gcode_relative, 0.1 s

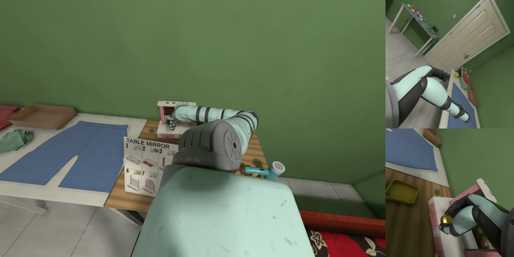R 228 -617 160, 0 1 -100, 77 -63 -1, 20, tips 13 23 104, 17 55 105, 4 55 105. L 406 108 363, 48 -88 1, -84 -46 29, 81, tips 13 10 103, 18 -89 104, 3 -89 105. Base. Head -80 45. Camera 29 -82 720, 9 -70 -71, -98 -17 5

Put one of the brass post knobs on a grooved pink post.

T1 G91 G1 X9.2 Y-11.9 Z19.2 A-0.2 B0.2 C-3.4 S5.0
